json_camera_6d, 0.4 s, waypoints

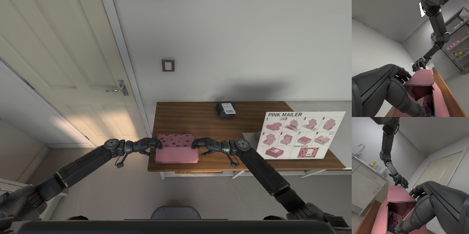R 116 175 605, -71 43 55, -68 -59 -42, 70, tips 12 -1 105, 18 81 106, 3 81 105, -11 81 102, -23 80 90. L -104 175 603, 71 43 55, -69 59 42, 70, tips 12 2 104, 18 -81 105, 3 -81 105, -10 -81 102, -23 -81 89. Base. Head 0 49. Camera 1569, 0 -66 -75
{"right": {"position": [0.116, 0.175, 0.605], "rotation": [-0.143, 0.678, -0.721, -0.685, -0.594, -0.422], "gripper": 0.070, "thumb": [0.012, -0.001, 0.105], "index": [0.018, 0.081, 0.106], "middle": [0.003, 0.081, 0.105], "ring": [-0.011, 0.081, 0.102], "little": [-0.023, 0.080, 0.090]}, "left": {"position": [-0.104, 0.175, 0.603], "rotation": [0.148, 0.678, -0.720, -0.688, 0.594, 0.418], "gripper": 0.070, "thumb": [0.012, 0.002, 0.104], "index": [0.018, -0.081, 0.105], "middle": [0.003, -0.081, 0.105], "ring": [-0.010, -0.081, 0.102], "little": [-0.023, -0.081, 0.089]}, "base": [0.000, 0.000, 0.000], "head": [-0.001, 0.852]}

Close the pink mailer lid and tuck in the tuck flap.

{"right": {"position": [0.121, 0.162, 0.589], "rotation": [-0.179, 0.679, -0.712, -0.715, -0.587, -0.379], "gripper": 0.065, "thumb": [0.012, 0.002, 0.104], "index": [0.018, 0.078, 0.105], "middle": [0.004, 0.080, 0.106], "ring": [-0.010, 0.078, 0.102], "little": [-0.023, 0.078, 0.091]}, "left": {"position": [-0.105, 0.176, 0.604], "rotation": [0.148, 0.674, -0.724, -0.684, 0.598, 0.418], "gripper": 0.070, "thumb": [0.013, 0.002, 0.104], "index": [0.018, -0.081, 0.106], "middle": [0.004, -0.078, 0.104], "ring": [-0.010, -0.082, 0.102], "little": [-0.024, -0.081, 0.090]}, "base": [0.000, 0.000, 0.000], "head": [0.000, 0.852]}
